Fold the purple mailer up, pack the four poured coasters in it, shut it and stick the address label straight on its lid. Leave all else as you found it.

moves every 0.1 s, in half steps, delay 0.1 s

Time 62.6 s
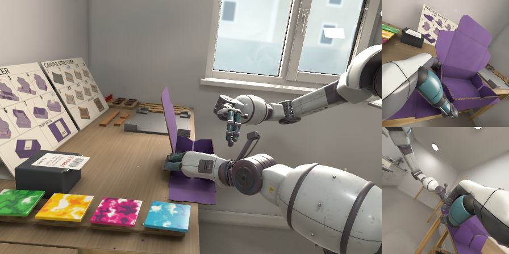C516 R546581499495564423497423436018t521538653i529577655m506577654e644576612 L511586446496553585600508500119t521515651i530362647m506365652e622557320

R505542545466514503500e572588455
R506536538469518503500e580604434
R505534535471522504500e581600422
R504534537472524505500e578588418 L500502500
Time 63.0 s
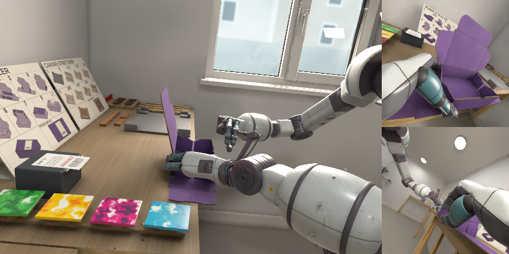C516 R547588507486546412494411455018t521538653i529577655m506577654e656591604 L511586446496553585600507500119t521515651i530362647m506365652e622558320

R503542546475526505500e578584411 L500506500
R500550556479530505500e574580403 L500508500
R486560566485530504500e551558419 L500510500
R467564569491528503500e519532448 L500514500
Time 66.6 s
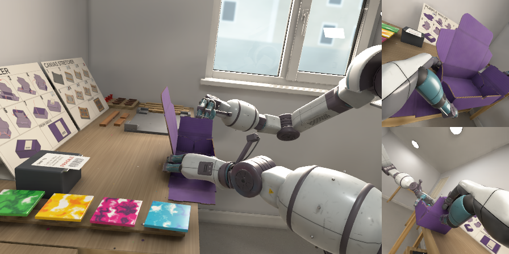C516 R518572513478557421485418445019t521538653i530577655m506578654e635587598 L511587446496553585600508500119t522514650i531362647m508365652e622558320

R483486433521490495500m500500501 Lt495486503m499511502
R477492428519486496500m500499500
R472510442511484498500e434482469
R470526460504482498500
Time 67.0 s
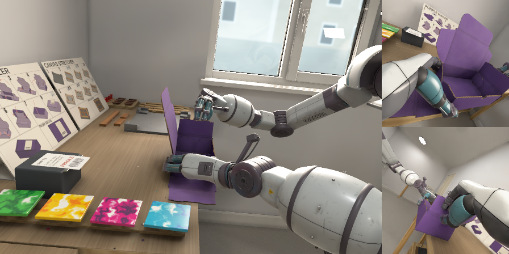C516 R515572500487566426489425434018t521538653i530576654m506578655e622582594 L511587445496553585600508500119t523514651i531362647m507365652e622558320

R472536474501484498500
R483530483500490500500i499502501
hold
R497510493
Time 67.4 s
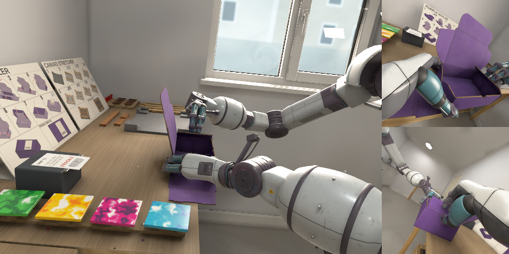C516 R512576497493566426494425434020t522539653i530579655m506578654e615582588 L511587445496553585600508500119t522515650i530362647m507365652e623558320

Rm500499500
R496512495i500499500
R496524495
R496536495i500498499m500498500
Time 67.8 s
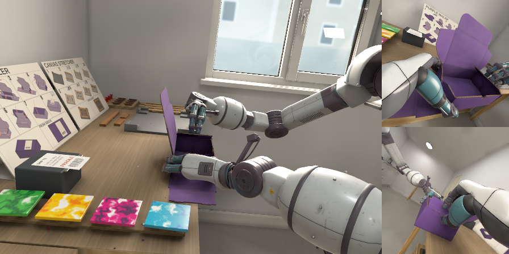C516 R511577497493567426495425434020t521539653i530578655m506579655e615583588 L511587445496553585600508500119t522514651i530362647m507365652e623558320

R496540492506500499500
R496538492511500498500m500495499
R496530488522498496500 Lt493486502i501505502
R496524485532496495500i500496499m500493498
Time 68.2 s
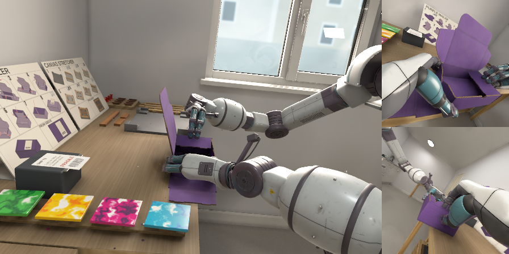C516 R511580496493570429495429430022t521539653i530580655m506581655e615583588 L511587445496553585600508500119t522514651i530361647m507364652e623558320

R497518486537496496500t500503499i500496499m500496498e469450520
R497518486538498494500t501506499i500495499e469450517
R497518486537498496500e469454510
R499520487537496496500t501506499m500497500
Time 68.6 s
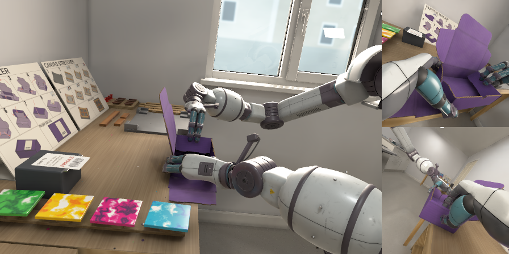C516 R511581495496586449495449414020t521539653i530579654m506579654e609573591 L511587445495553585600508501119t522514650i531361647m507364652e623558320

R500524486537496496500
R499524484536496498500i500496499
R499522487536498498500t501507498i500496499
R498522489536498498500t501508498i500496499
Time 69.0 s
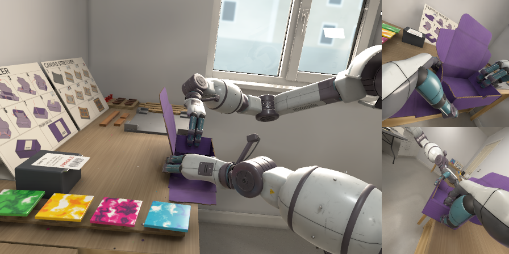C516 R511584494499596473498473404018t521539653i530577654m505578654e601564591 L511587445495553585600508501119t522515650i531361647m507364652e623558320

R500520490534498499500t501509498
R500516490533500498500t501510498i500496499m500498499
R500514493520500499500
R499510494507500500500t502508498
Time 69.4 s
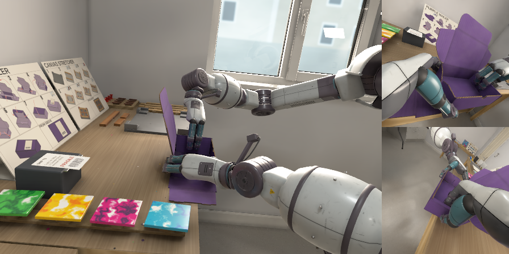C516 R511586494499600498498498400015t521540653i530575654m506576653e594556588 L511587445495553585600508501119t522515650i531361647m507365652e623558320

Rt501507498i500499500
Rt501505499i500501500
R499508497498500499500t501507498i500499500
R498504499491498499500t502515495i500494498m501497499
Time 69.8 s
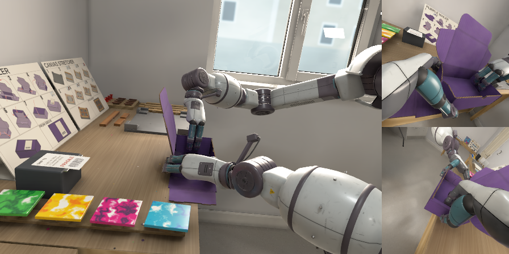C516 R511586494499600499498499400015t521541653i530576654m506576653e593556588 L511587445495553585600508501119t522515650i531361647m507365652e623558320

R496500502484498499500t502516495i499493498e513510509
R497496505478500500500t502517495i499493498m500496499
R497494505477500501500t501516495i500494498
R499496504480500501500t501516495i500494498m500497499
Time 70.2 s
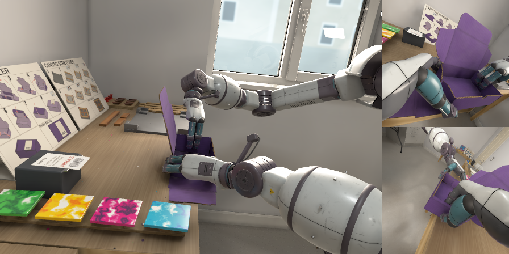C516 R511586495500599487498487401008t522544652i529572653m506573653e596558589 L511587445495553585600507501119t522515650i531361647m507365652e623558320

R499496502483500500500t501516495i500493498m500497499
R498498499486500500500t501516495i500493498m500497499 Lt494485503i502504502m498511502
R498498499487500501500t501517494i500492497m500496499
Rt501518494i500491497m500495499
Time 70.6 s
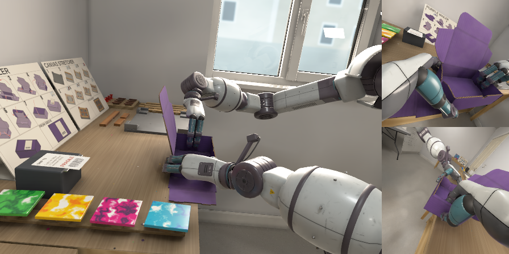C516 R511585496499597477498477403005t522546652i530571653m506572653e599561591 L511587445495552585600507501119t522515650i531361647m507365652e623558320

Rt501519493i499490496m500495498
R498498496t501520492i499489496m501494497
Rt501521492
R498498496500500500500t501522492i500488496
R497504493510500500500t502523491m500493497
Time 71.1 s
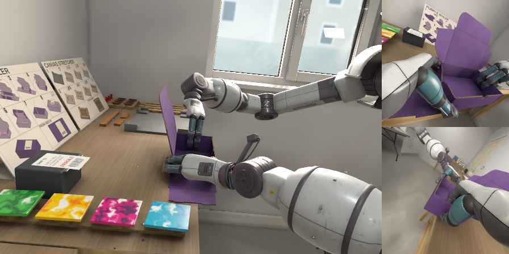C516 R511585496499597475498475403004t522547652i529571653m506572653e600562591 L511587445495552585600508501119t522515650i531360646m507365652e623558320

R497510491520500499500i500487495
R499512487527500499500t502524490
R499514487530500499500
R499516487527500499500
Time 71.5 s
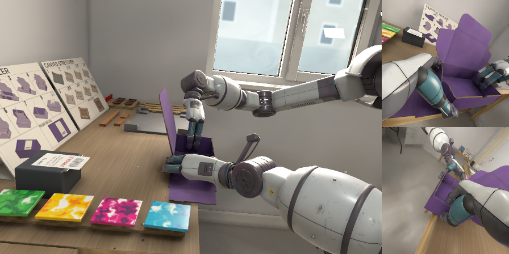C516 R511586495500600491498491400004t522546652i530570653m506571652e596559590 L511587445495553585600508501119t522515650i531360647m507365652e623558320

R498520489524500500500
R498522492520500499500
R499524494513500499500t503526489i500488495
hold
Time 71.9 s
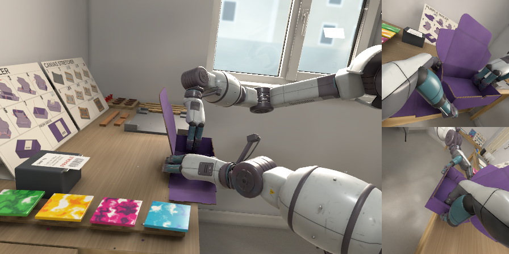C516 R511587495499600507498507400003t522545652i530569652m506569651e591554586 L511587445496553585600508501119t522514650i531360646m506364652e623558320

hold
R499516497497500498500t502524491i499490496m500497499e504502505
R499510497494500498500t501518494i499494498m500499500
R498508499t501515496i499497499m500501501
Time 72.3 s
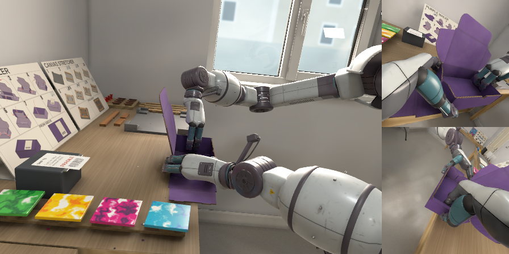C516 R511587495500600507498507400004t522545652i530568652m506569651e591553586 L511587445496553585600508501119t522514650i531360646m506364652e623558320

Rt501512497i500498500
R499510497498500499500t500510497i500499500m500501501
Rt500508498i500499500
Rt500510497i500498499
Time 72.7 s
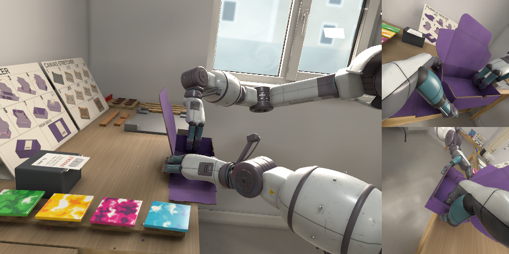C516 R511587495500600506498506400005t522545653i529570653m506571653e591553587 L511587445496553585600508501119t522514650i531360646m506364652e623558320

Rt501519493i500492497m500496498
Rt503526490i500487495m500494497
R499514494504498501500t503526489
R499518494510500500500t503527489i500486494m501494497
R498524492516500499500i499487495
R498530492518500498500
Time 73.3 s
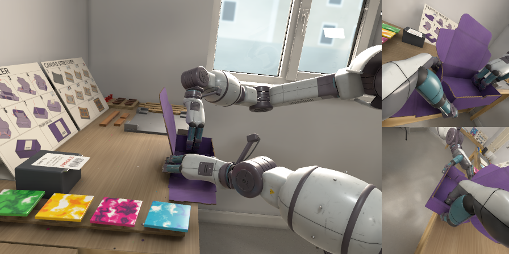C516 R511587495499600509498509400003t522546652i530569652m506570652e590552586 L511587445495553585600508501119t522514650i531360646m506364652e623558320

R500534493518500498500m500495498
R499538494518500498500 Lt495487502i500505502
R498538496
hold
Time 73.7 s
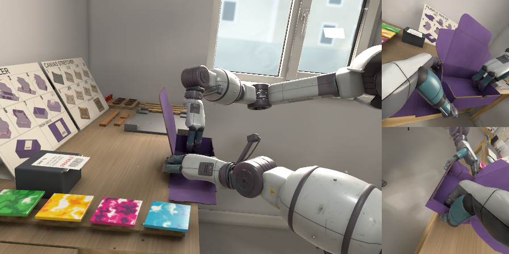C516 R511588494500597523498523403004t522543653i529567651m506568651e586549582 L511587445495553585600508501119t522514650i531360646m506364652e623559320

R500534500501498498500
hold
hold
R498538499508500498500
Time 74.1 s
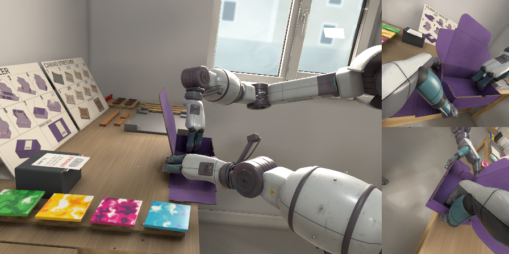C516 R511588494499597524498524403003t522543653i529566651m506567650e586549582 L511587445495553585600508501119t522514650i531360646m506364652e623559320

R498544499516500499500
R499548497518500498500
R499544497518500498500
R498538499514500497500
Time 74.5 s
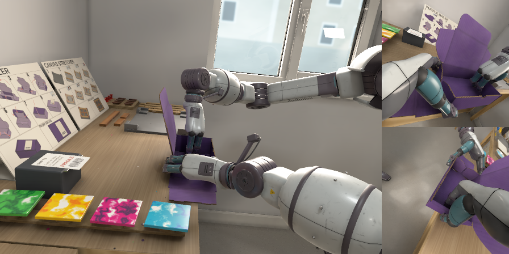C516 R511590494499595532498532405004t522542653i529566651m506568651e584548580 L511587445495553585600508501119t522514650i531360646m506364652e623559320

hold
hold
R499524504494500498500t502524493i500493498m500498500
R499514504482498498500t501508498i500497499m500499500
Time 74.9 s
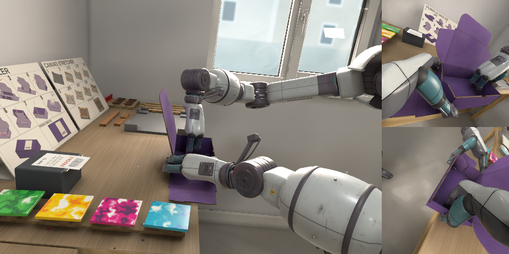C516 R511590494500594534498534406005t522541653i529566651m506568651e584548580 L511587445495553585600508501119t522514650i530360646m506364652e623559320

R500508507477498499500t500499500i500500499m500500499
R500502507471500500500i500501500m500501500
R500498507468500500500t500499500m500502500e533522530
R500494507468500500500i500501500
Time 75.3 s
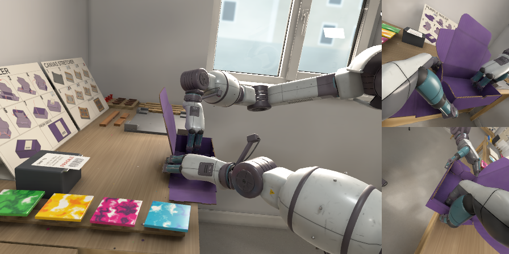C516 R511590494500598518498518402008t522539653i529567651m506568651e588552583 L511587445495553585600508501119t522515650i531360646m506365652e623559320

R498494506470500501500
R498496506470500501500
R498490506468500500500t500501499
R499486504466500501500i500498500
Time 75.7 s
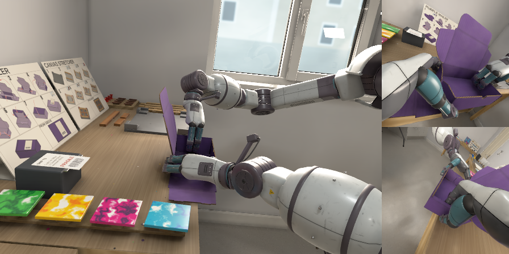C516 R511588494499600496498496400011t522538653i529569651m506570651e594557588 L511587445496553585600508500119t522515650i531360646m506365652e623558320

R498486506464500499500
R499488509466502501500t500503499i500497499
R498488511466504501500
R500490510466504501500t501504499e535534509
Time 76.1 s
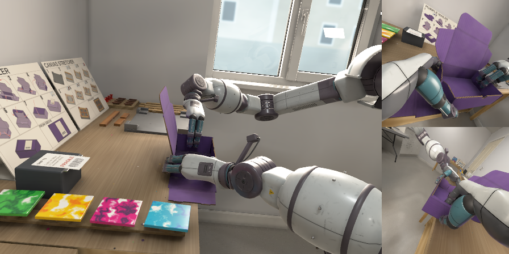C516 R511584494499595468497468405012t522537653i529569652m506570651e603566591 L511587445496553585600508500119t522515650i531361647m506365652e623558320

R500490510466506501500t501505499e534536507
R499488509464506502500i500497498e535540502
R499488509464504502500t500505499i500496498 Lt494486503i501505502
R498486511464504502500t500506499m500498499
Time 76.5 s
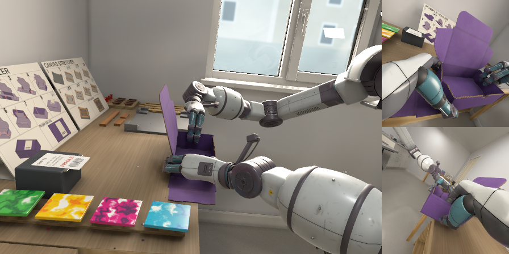C516 R511582495496585447495447415013t522537653i529570652m506571652e608572592 L511587445496552585600508500119t522515650i531360646m507365652e622558320

R498484511464502502500t500504500i501506502m500504502
R500484510466500503500t500508499i501505502m500503502
R501488506477500501500t501513497i500499500m500499499
R499496502m500494497
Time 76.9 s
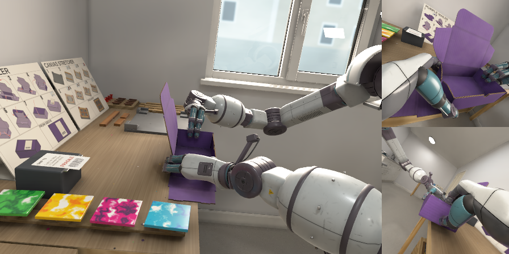C516 R511578496494568427495427432025t522533654i530579655m506579656e614582588 L511587445496552585600508500119t522515650i531360646m507365652e623558320

R497498501t501511498m500494497
Rt501512498i500492498m500492497
R499500502t501510498i500493498m500494497
R499508502499500502500t500504499i500498499m500498499
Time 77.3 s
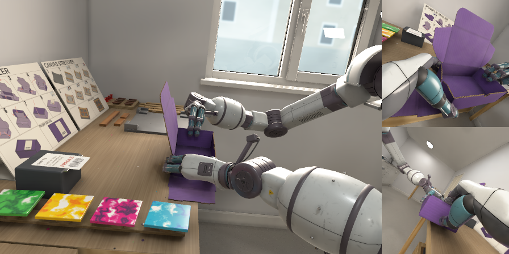C516 R511577496494568427494426432026t521533654i530579655m506579656e614581588 L511587445496552585600508500119t522515650i531360646m507365652e623558320

R499518502502500501500t500500499i500501500m500501500
R499524502504500498500i500502500
R498526499506500499500t500499500m500501500
R499524494507500500500i500502500m500501500
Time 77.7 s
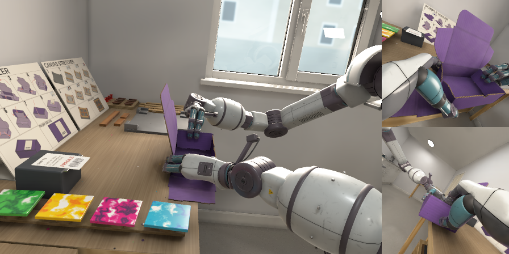C516 R511580497494569428494428431029t521531653i530580654m506580656e614582588 L511587446496552585600508500119t522515650i532361646m507365652e622559320

R500520493508500498500t500498500i500503500m500503500e497490508
R499512494508500498500m500504499
R498506496506500499500
R499496494
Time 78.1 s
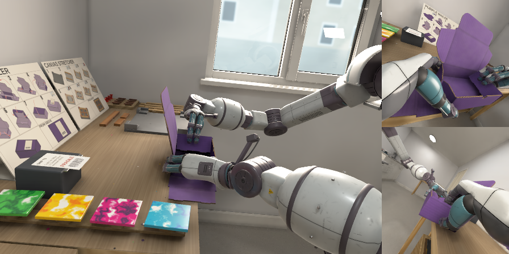C516 R511584496494573432494432427034t521529654i530583654m506584656e614580589 L511587446496553585600508500119t522515650i532361647m506365652e622558320

R499488494t501500500
R499478494t501505499i500499500m500498499
R498474496t501510498i500496499m500496498
R499474497m500497499
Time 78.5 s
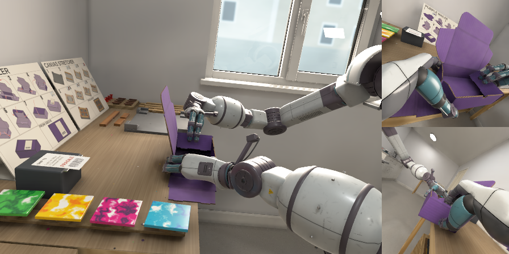C516 R511582495495574433494433426037t521527654i530584655m506585655e613579590 L511587446496553585600508500119t522515650i531361647m506365652e622558320

R499476497
R498484499
hold
R498502499500500500500
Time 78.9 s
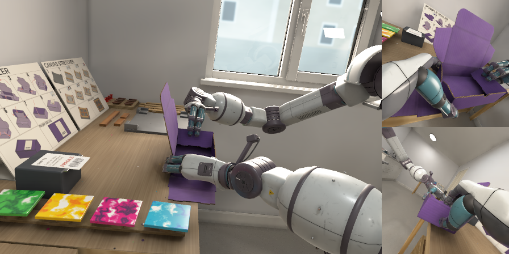C516 R511577495494574433494433426031t522531653i530581654m506582654e612577590 L511587445496552585600508500119t522515650i531361646m507365652e623558320

Rm500499500
Rt500505500i500499500
R500512500t500501500
R499522502t500499500i500501500m500501500
R498528499497500501500
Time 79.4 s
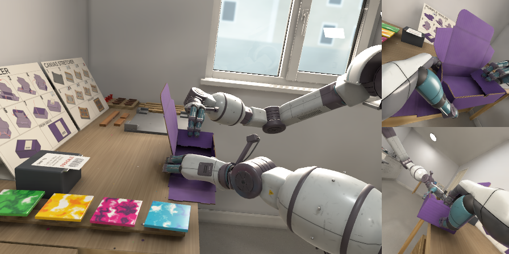C516 R511579496494575434494433426032t521529653i530581654m506582654e612578590 L511587445496552585600508500119t522515650i531361647m507365652e622558320

R499524497496500499500t500500499i500502500m500502500
R499516497496500499500t500500499i500502500m500502500
R498506496494500501500t501499500i500504500m500504500
R497500493494500501500t501495500i500508500m500509500
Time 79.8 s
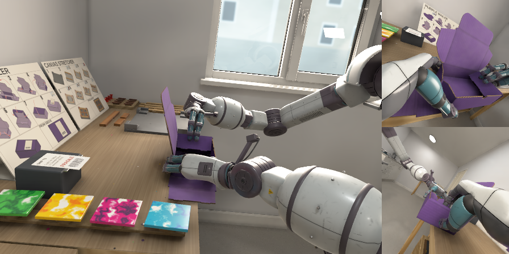C516 R511582495494573431494431428037t521526653i530583654m506584654e613580589 L511587446496553585600508500119t522515650i532361647m506365652e622558320

R498498492496500499500t501495500i500508500
R498498492496500499500t500495500
R499498494494500501500i500503500
hold
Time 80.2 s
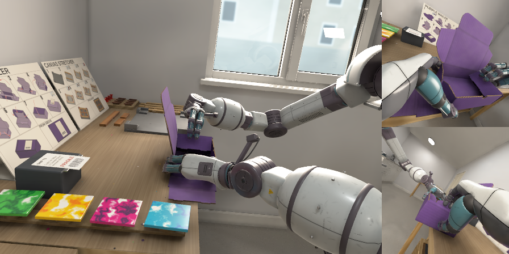C516 R511580494494570429495429430053t521519653i530592654m506593654e614582587 L511587446496553585600508500119t522515650i532361647m506365652e622558320

hold
Rt501502500
Rt501503501i500500501
R499502497t500501500m500499500
R501496498t500501500i500496500m500495500
R503488502500502500500i500495500e505492513
R502482504501502498500i500495500m500495500
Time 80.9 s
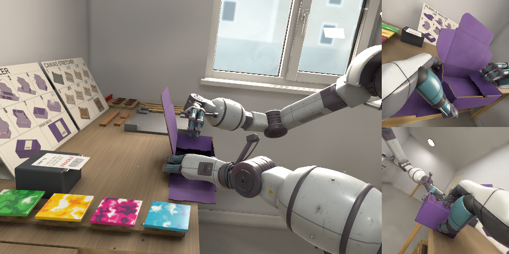C516 R511580494494570428495428431053t521518653i530592655m506591654e614582587 L511587446496553585600508500119t522515650i532361647m506365652e622558320

R501482506503502499500i500495500m500495500
R499484504504500501500t501504500i500499500m500499500
R499488504506500499500t501509499i500497499m500499499
R501492503t501510499i500496499m500499499
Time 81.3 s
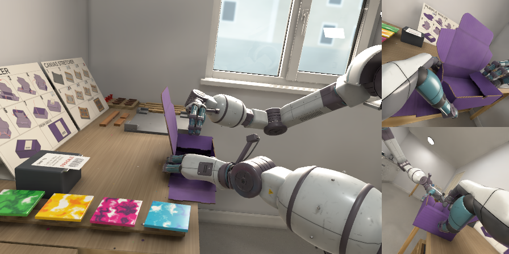C516 R511576495493572430494430429045t521521653i530586655m506586654e613578591 L511587446496553585600508500119t522515650i532361647m506365652e622558320

R501496503t500501500i500499500m500499500
Rt500504500i500499500
R499498502
Rt500506500i500498500m500499500
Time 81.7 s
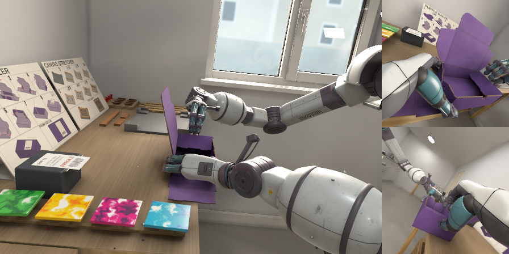C516 R511575496493572431493431428038t522526653i530584654m506585654e613578591 L511587446496553585600508500119t522515650i531361647m506365652e622558320

Ri500497500m500498500
Rt500504500m500498500
R498502499t500504499i500497500m500497500 Lt496486503i500503502m499511502
Rt500505499m500497500
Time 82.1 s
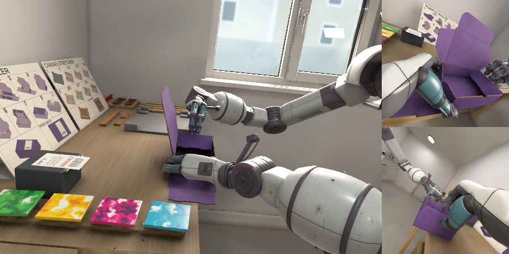C516 R511574496493572431493431428032t522529653i530581654m506583654e613578591 L511587445496553585600508500119t522515650i531361647m506365652e622558320

Ri500498500
Rt500504500i500498500m500498500
Rt500504500
R499502497t500505500i500498500m500498500
Rt500505499
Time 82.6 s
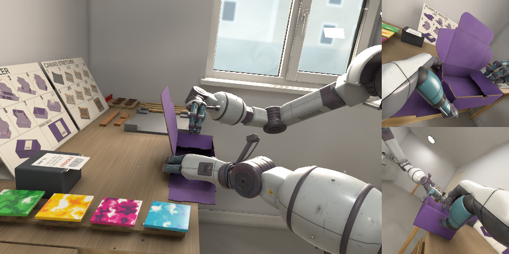C516 R511575496493572431493431428027t522531653i530577654m506579654e613578591 L511587445496553585600508500119t522515650i531360647m507365652e622558320

hold
Rt500506499i500498500m500498500
hold
hold
hold
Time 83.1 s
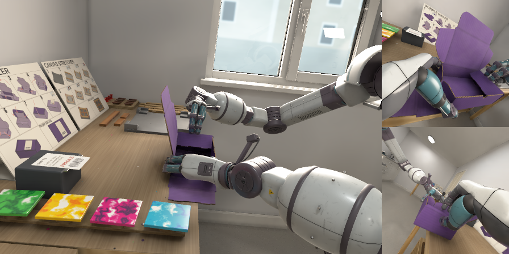C516 R511575496493572431493431428021t521534653i530575654m506577654e614578591 L511587445496553585600508500119t522515650i531360647m507365652e622558320

hold
hold
hold
hold
hold
hold
hold
hold
hold
hold
hold
hold
Lt497486503i499505501
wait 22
Lt496485503i501503502
hold
hold
R498504499
hold
R498504499t501505500i500498500m500498500
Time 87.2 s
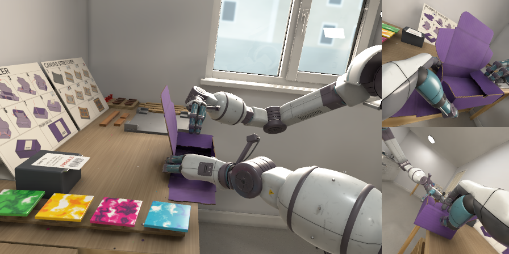C516 R511575497493572431493431428020t521535653i530575654m506576654e614578591 L511587445496553585600508500119t522515650i531360647m507365652e622558320

R500504500
R500506500
R500506500t501504499
R499506502t501505499i500498500m500498500
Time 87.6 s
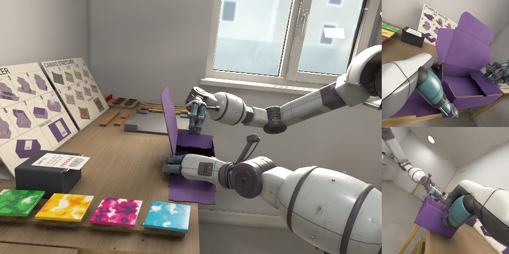C516 R512575497493572431493431428017t521536653i530573654m506575654e614578591 L511587445496553585600508500119t522515650i531360647m507365652e622558320

R499506502
R499506502i500498499m500498500
R501506503t500504499i500498499
Rm500499500
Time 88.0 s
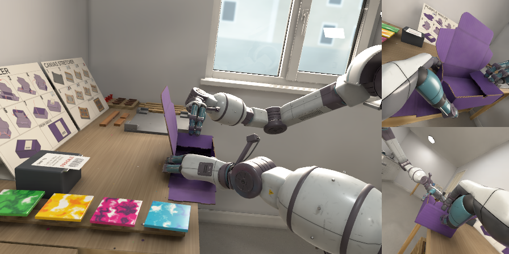C516 R512576498493572431493431428013t522538653i530571654m506573654e614578591 L511587445496553585600508500119t522515650i531360647m507365652e622558320

R499502502
hold
hold
R498504499m500499500
R498506499
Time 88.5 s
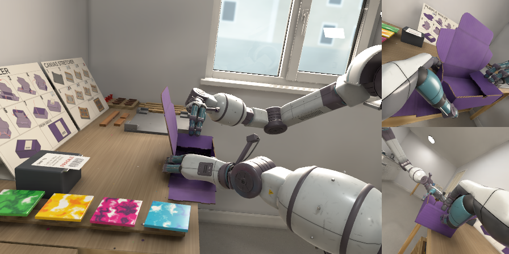C516 R512577498493572431493431428011t521540652i530570653m506572654e614579592 L511587445496553585600508500119t522515650i531360647m507365652e622558320

R499508502
R499506502t501503500
Ri500498500
R498506499
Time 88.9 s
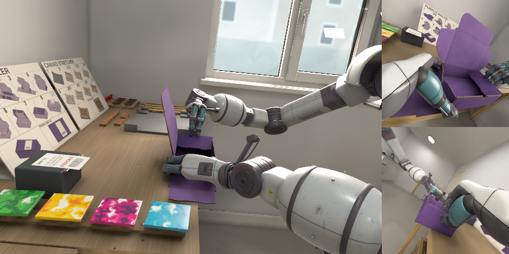C516 R512577498493572431493431428010t521541652i530571654m506572654e615579591 L511587445496553585600508500119t522515650i531360647m507365652e622558320

Ri500497499m500498499
hold
Ri500497499
R499510502497500501500
R499516502493500500500
